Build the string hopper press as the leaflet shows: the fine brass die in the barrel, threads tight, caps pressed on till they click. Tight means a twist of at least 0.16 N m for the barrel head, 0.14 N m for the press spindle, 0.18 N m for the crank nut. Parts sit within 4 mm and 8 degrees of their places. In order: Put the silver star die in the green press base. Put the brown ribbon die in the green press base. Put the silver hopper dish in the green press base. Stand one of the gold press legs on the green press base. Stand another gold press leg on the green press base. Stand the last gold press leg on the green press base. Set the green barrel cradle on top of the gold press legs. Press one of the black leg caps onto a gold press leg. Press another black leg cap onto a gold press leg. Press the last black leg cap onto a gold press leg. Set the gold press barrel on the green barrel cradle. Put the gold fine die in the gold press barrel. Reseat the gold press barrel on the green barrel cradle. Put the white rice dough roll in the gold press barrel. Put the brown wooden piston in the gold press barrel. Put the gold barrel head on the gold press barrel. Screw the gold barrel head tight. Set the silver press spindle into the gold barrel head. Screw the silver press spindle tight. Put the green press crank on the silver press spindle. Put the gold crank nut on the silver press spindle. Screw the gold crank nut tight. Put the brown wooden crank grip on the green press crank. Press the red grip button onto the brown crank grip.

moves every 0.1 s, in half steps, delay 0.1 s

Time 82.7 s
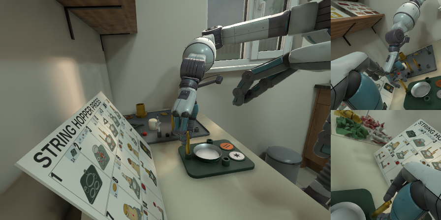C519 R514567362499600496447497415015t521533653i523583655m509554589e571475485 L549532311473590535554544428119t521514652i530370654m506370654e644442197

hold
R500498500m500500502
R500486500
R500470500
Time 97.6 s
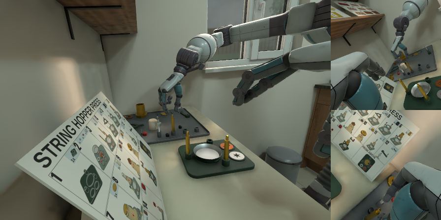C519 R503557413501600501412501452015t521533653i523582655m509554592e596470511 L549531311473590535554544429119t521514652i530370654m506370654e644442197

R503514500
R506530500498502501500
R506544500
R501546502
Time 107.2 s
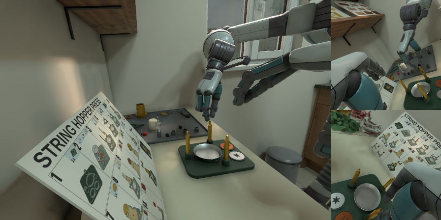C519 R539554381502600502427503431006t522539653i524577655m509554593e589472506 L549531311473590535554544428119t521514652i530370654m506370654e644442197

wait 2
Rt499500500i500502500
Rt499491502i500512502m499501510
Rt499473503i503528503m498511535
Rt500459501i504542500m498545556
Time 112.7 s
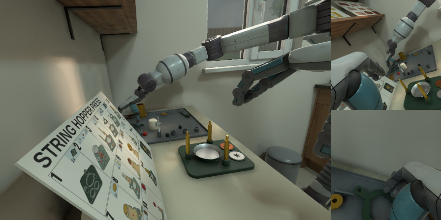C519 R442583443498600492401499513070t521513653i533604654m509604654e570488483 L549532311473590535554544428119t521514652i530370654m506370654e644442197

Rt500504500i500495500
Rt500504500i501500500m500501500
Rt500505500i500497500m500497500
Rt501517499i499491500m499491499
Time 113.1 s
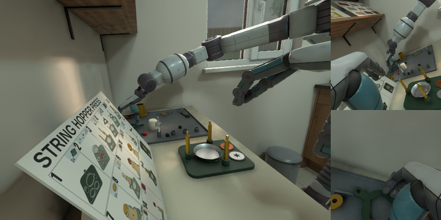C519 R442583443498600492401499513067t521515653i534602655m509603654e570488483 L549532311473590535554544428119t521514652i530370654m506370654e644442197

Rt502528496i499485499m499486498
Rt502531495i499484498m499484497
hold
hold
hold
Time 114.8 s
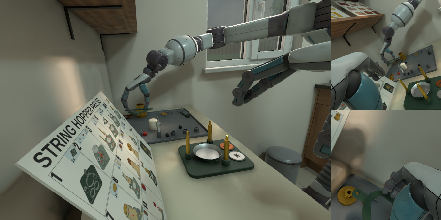C519 R465553423499600495401498484066t518515653i534600655m509603655e582471499 L549532311473590535554544429119t521514652i530370654m506370654e644442197

R587494424500476497500e512494514
R586492422502476499500e509492511
R587498424503478497500e505496506
R587496424502478499500e504496502
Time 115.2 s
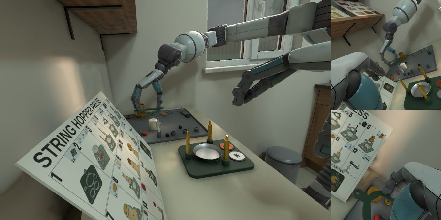C519 R483552408499600497405498468066t518515653i534600655m509603655e584470501 L549532311473590535554544428119t521514652i530370654m506370654e644442197

R586496422502476499500e500496500
R587498424502476499500e496496495
R587500424502476496500e491498492
R586492422502478499500e489496488
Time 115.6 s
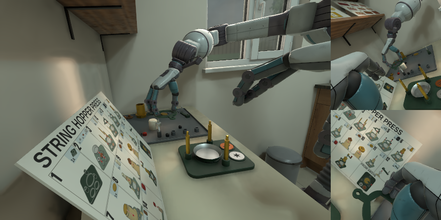C519 R501551392500600498412499453066t518515653i534600655m509603655e584469501 L549532311473590535554544429119t521514652i530370654m506370654e644442197

R586498422502478499500e485498486
R583496425502478499500e482498479
R578498431502478499500e480498477
R572496437502480499500e480498477
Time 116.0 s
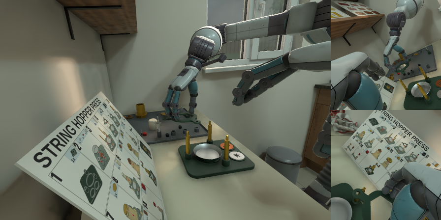C519 R519550376500600500421500439066t518515653i534600655m509603655e580469497 L549532311473590535554544428119t521514652i530370654m506370654e644442197

R562502446502484499500e481502482
R550506454500486500500e482504479
R533514471500490500500
R520520483500494497500
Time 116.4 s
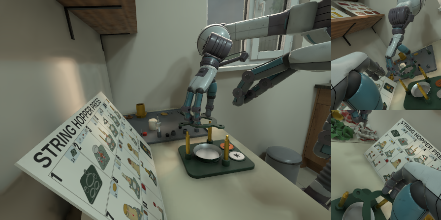C519 R531551366500600501428500431066t518515653i534600655m509603655e577470493 L549532311473590535554544428119t521514652i530370654m506370654e644442197

R508516493
hold
hold
hold
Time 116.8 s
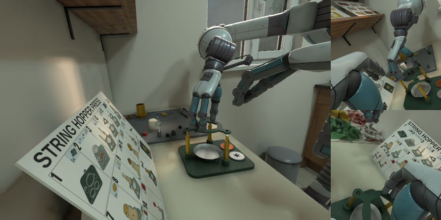C519 R532554365501600501429501429066t518515653i534600655m509603655e576471492 L549532311473590535554544428119t521514652i530370654m506370654e644442197

R503498500
R503500497500502503500
R502500496500506503500
R502502496500508503500
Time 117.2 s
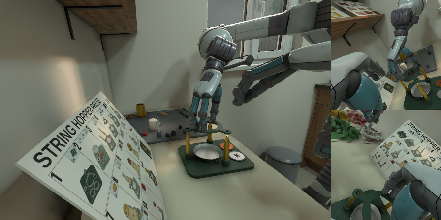C519 R533554364500600501428500431066t518515653i534600655m509603655e576472492 L549532311473590535554544428119t521514652i530370654m506370654e644442197

R503502497500508503500
R503502497500506500500
R502500499
R500504500
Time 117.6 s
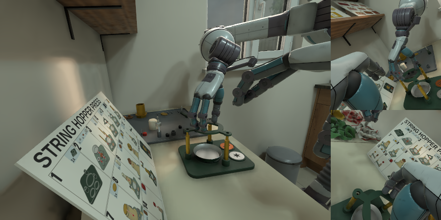C519 R533555364499600501425500434066t518515653i534600655m509603655e575473492 L549531311473590535554544428119t521514652i530370654m506370654e644442197

R500508500
R500508500
R500506500
R500508500
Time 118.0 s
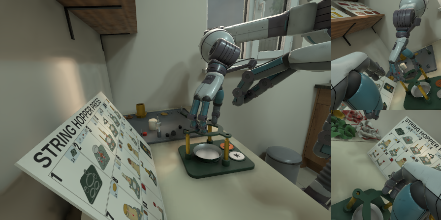C519 R533557364499600501425500434066t518515653i534600655m509603655e575474491 L549532311473590535554544428119t521514652i530370654m506370654e644442197

R500508500
R500508500
R500508500
R500508500
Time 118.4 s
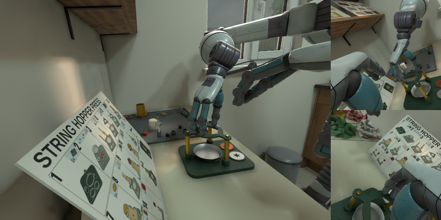C519 R533559364499600501425500434066t518515653i534600655m509603655e575476491 L549532311473590535554544428119t521514652i530370654m506370654e644442197

R500506500
R500502500
R501502502
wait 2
R500498500
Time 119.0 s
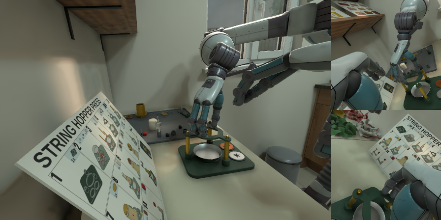C519 R533559364499600501425500434066t518515653i534600655m509603655e575476491 L549532311473590535554544429119t521514652i530370654m506370654e644442197

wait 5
R500500500t505530495i499487499m500486497
Rt504519498i499492499m500491498
Rt504504500i499500500m500498500
Rt503497500i500503500m500501500
Rt504497500i500504500
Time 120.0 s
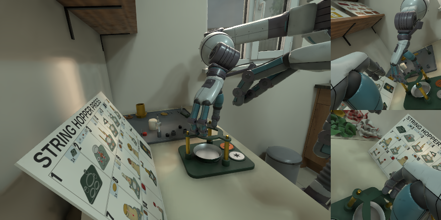C519 R533559364499600501425500434066t519515653i534601655m509603655e575476491 L549532311473590535554544428119t521514652i530370654m506370654e644442197

Rt502496500
Rt501498500i500501500
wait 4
R500498500
hold
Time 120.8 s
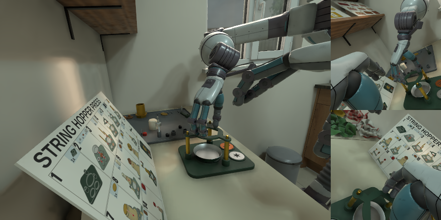C519 R533559364499600501425500434071t522512653i534604655m509604655e575476491 L549532311473590535554544428119t521514652i530370654m506370654e644442197

R500494500
R500488500
R500482500
R500484500
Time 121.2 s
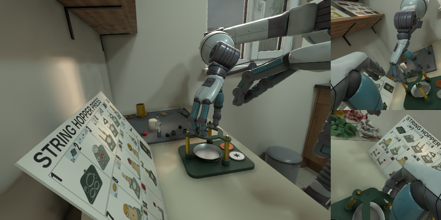C519 R533558364499600501425500434071t522512653i534604655m509604655e575475492 L549532311473590535554544429119t521514652i530370654m506370654e644442197

hold
R500498500
hold
hold
Ri500501500
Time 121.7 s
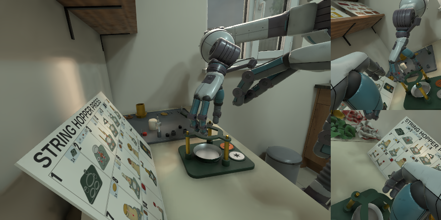C519 R533556364499600501425500434071t522512653i534604655m509604655e575475492 L549532311473590535554544428119t521514652i530370654m506370654e644442197

Rt500495501i498506501m499489496
Rt500487501i494515501m498472482
Rt500480500i493522499m499454456
Rt500480498i493518498m500464448
Rt500486497i493511497m501481463
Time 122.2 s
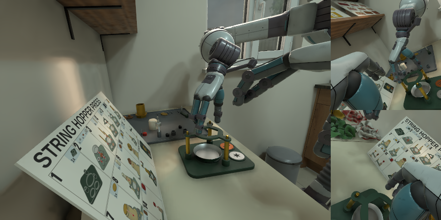C519 R533556364499600501425500434079t521493654i527626654m507559614e575475492 L549532311473590535554544428119t521514652i530370654m506370654e644442197

Rm501495484
Rm500499492
Rt500499500
R498498501t500507502i499492502m500500496
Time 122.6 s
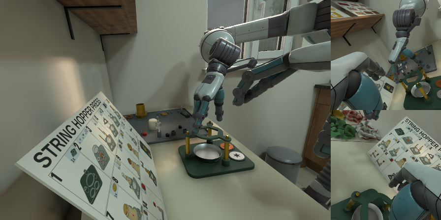C519 R533556364499600501425500434086t521486652i522630653m508555594e575475492 L549532311473590535554544428119t521514652i530370654m506370654e644442197

R492490512500502500500t500511502i500488502
R483482529500504500500t500513501i500486501
R471478546500508500500t500512500i500488500
R462480560500508500500t500510500i500490500e530480535
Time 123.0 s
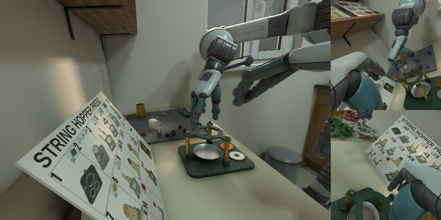C519 R530553369499600501423500436064t522500653i522614654m508554593e578473495 L549532310473590535554544429119t521514652i530370654m506370654e644442197

R451486575500510500500t500510500i500490500e537480539
R445490586500512500500t500510500i500489500e541486541
R442498591500514500500t500511500i500489500e541494541
R440500592500512500500t500510500i500489500e539496535
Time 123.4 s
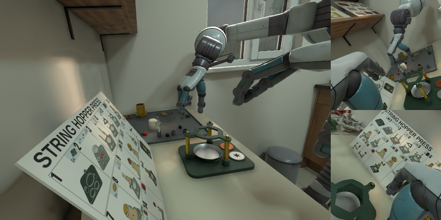C519 R519551386499600501418500443045t522512653i522601655m508554593e587470504 L549532311473590535554544429119t521514652i530370654m506370654e644442197

R439502594500512500500t499510500i500489500e536496532
R439500594500514500500t500509500i501489500e532496528
R442506591500514500500t500509500i501489500e528500523
R440502592501512502500t500510500i500495500e527500522
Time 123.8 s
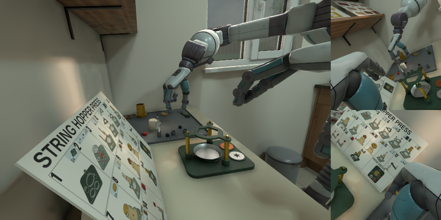C519 R506552405500600500413500451027t521523653i523588655m508554593e594470510 L549532311473590535554544429119t521514652i530370654m506370654e644442197

R440502592501512502500t500510500i500495500e523498517
R441510594500514500500t501505499i501493499m500500499e516502512
R440512592500514500500t500499500i500499500m500501500
R442522591500512500500t500501500i500500501
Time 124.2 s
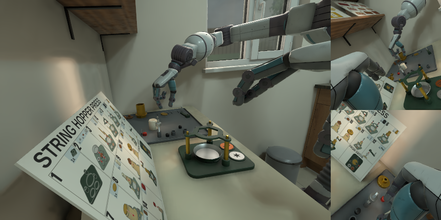C519 R493553424500600500409500459016t522531653i523581654m508554592e597470513 L549531311473590535554544429119t521514652i530370654m506370654e644442197

R442532588501512502500t500505499i500496499m501500500
R443540587501514502500t501517496i502484496m500500496e497512497
R446548584501514502500t500501500i500501500m500499500e492512494
R448548580501512502500m500500501
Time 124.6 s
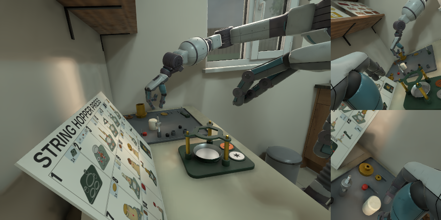C519 R481561443500600501406500467002t522541651i524573653m509554590e597472512 L549531311473590535554544428119t521514652i530370654m506370654e644442197

R454554572500512500500
R458548561500512503500
R467548550501510502500
R475546538501506502500
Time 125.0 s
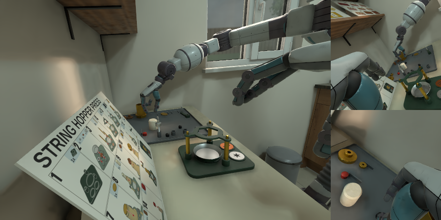C519 R473572456501600500403501475015t522533653i523583655m509555593e594477510 L549532311473590535554544428119t521514652i530370654m506370654e644442197

R484540522501504502500e488512489
R492534509501504502500
R497520503
hold
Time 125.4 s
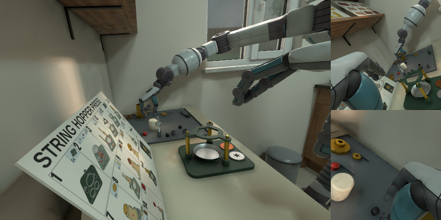C519 R470579459500600501403501477015t522533653i523583655m509555593e592480508 L549532311473590535554544428119t521514652i530370654m506370654e644442197

hold
hold
hold
R502504499
R502506496
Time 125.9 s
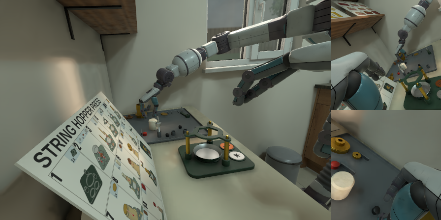C519 R471579459500600501403500477015t522533653i523583655m509555593e592480508 L549531311473590535554544428119t521514652i530370654m506370654e644442197

R503506495
R503504495
R503506495499500498500
R503508495
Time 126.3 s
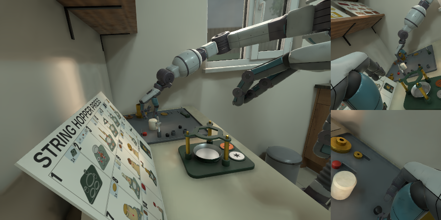C519 R471580458500600501403500477015t522533653i523583655m509555593e592480508 L549532311473590535554544428119t521514652i530370654m506370654e644442197

R500508497
R500508500
R500510500
R500512500
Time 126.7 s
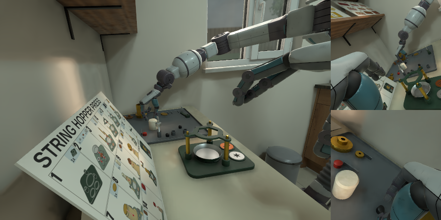C519 R471582458501600500403501477015t522533653i523583655m509555593e592481508 L549532311473590535554544428119t521514652i530370654m506370654e644442197

R500512500
R500510500
R500510500
R500510500
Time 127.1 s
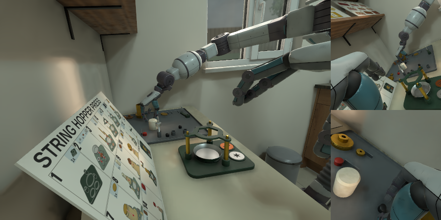C519 R471584458501600500403501477015t522533653i523583655m509555593e592482507 L549532311473590535554544428119t521514652i530370654m506370654e644442197

R500510500
R499510498
R500510500
R500500500
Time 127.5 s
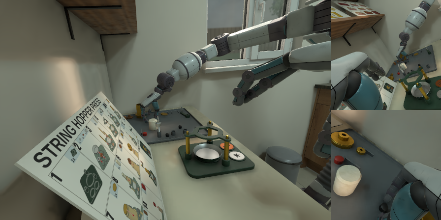C519 R471585458500600500403500477015t521533653i523582655m509555593e591483507 L549531311473590535554544428119t521514652i530370654m506370654e644442197

hold
hold
hold
hold
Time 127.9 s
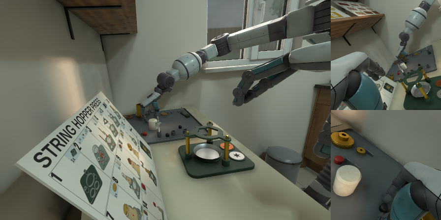C519 R471585458501600500403501477015t522533653i523583655m509555593e591483507 L549532311473590535554544429119t521514652i530370654m506370654e644442197

hold
R502498499500498500500t500502500i500498500
Rt500505500i500495500
Rt500505500
Rt500505500i501495500
Rt500504500i501495500
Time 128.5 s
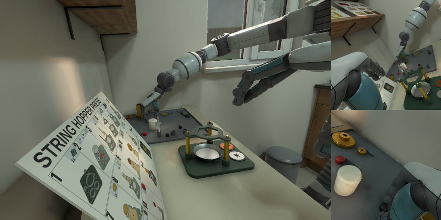C519 R471585458501600500403501476008t522538653i523578655m509555593e592483507 L549532311473590535554544428119t521514652i530370654m506370654e644442197

Rt500504500i501495500
Rt499504500i500495500
Rt500503499i500497499
R500500500t501508497i501492497m500500497
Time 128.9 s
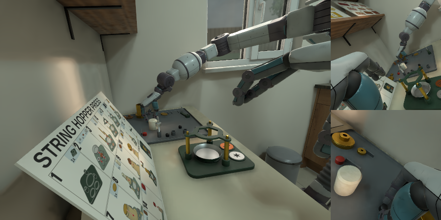C519 R471585458501600500403501476004t521540654i524575656m509555593e592483507 L549531311473590535554544428119t521514652i530370654m506370654e644442197

Rt501513496i502487495m500499496
hold
Rt501513496i502487496m500500496
Rm500500496
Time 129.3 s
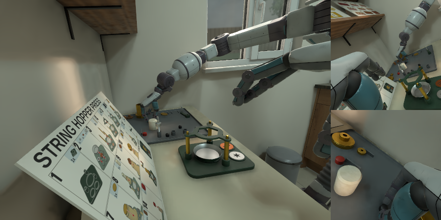C519 R471585458501600500403501476002t521541653i524573654m509554589e592483507 L549532311473590535554544428119t521514652i530370654m506370654e644442197

Rt502513496m500500496
Rm500500496
R500498500
R500486500m500500496
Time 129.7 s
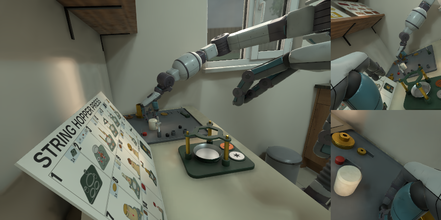C519 R471585458501600500403501476002t521541653i524574655m509554584e592483507 L549531311473590535554544428119t521514652i530370654m506370654e644442197

R500472497500498500500
R505458488500492500500m500500497
R513448478500488500500
R520438462500484500500m500501498
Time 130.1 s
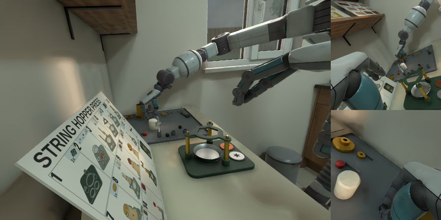C519 R472578456500600500404501473002t521541653i524574655m509554580e593480509 L549532311473590535554544428119t521514652i530370654m506370654e644442197

R525434446500480500500e508470509
R530434431500476500500e505468506
R536436420500476500500e503474503
R538444413499476498500e500480500
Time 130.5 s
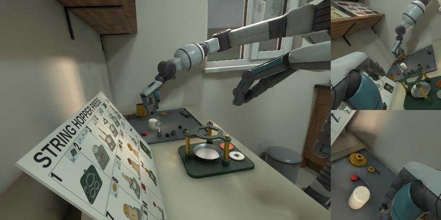C519 R478565444499600501409500459003t521541653i524574655m509555579e595474511 L549531311473590535554544428119t521514652i530370654m506370654e644442197

R540450409499476498500e493482495
R542460405500474497500e486486491
R542468402500474497500e482488486
R544480398499474498500e480492483
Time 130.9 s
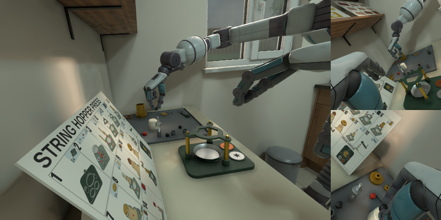C519 R486555425499600501418500443003t521541653i524574655m509555579e593471509 L549532311473590535554544428119t521514652i530370654m506370654e644442197

R544488398499476498500e473494478
R546494398499476498500e470498475
R545496399499476498500e468500472
R544494398500474500500e465498467
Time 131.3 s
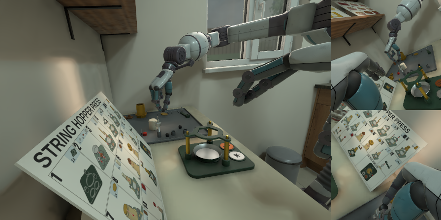C519 R496552404500600501429500430003t521541653i524574655m509555579e587470504 L549532311473590535554544428119t521514652i530370654m506370654e644442197

R546500398500474500500t503513497m500501500e463500464
R544496398499476498500e461500462
R543498401499476498500e460502458
R540498406499478498500e463502458
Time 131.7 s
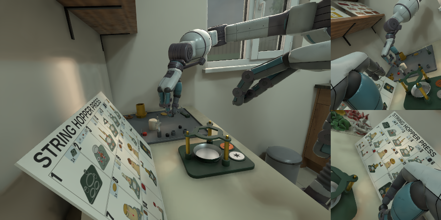C519 R505552383500600501443501418003t522541653i524574655m509556579e579470496 L549532311473590535554544428119t521514652i530370654m506370654e644442197

R537496417500480500500e466500458
R533504428500482500500e470504463
R526506442500486500500e475506469
R517514461499490498500e482508476
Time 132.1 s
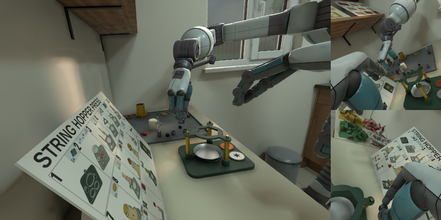C519 R512552366500600501455501411003t522541653i524574655m509556579e572470488 L549532311473590535554544428119t521514652i530370654m506370654e644442197

R508522479499494498500
R503518492
hold
hold
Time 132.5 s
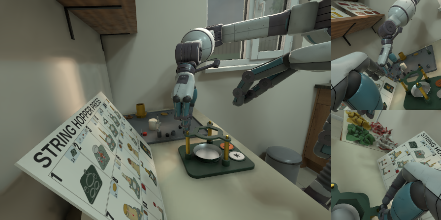C519 R514555362500600501458501409003t522541653i524574655m509556579e571472486 L549532311473590535554544428119t521514652i530370654m506370654e644442197

hold
hold
R502502499
R503502497503498500500
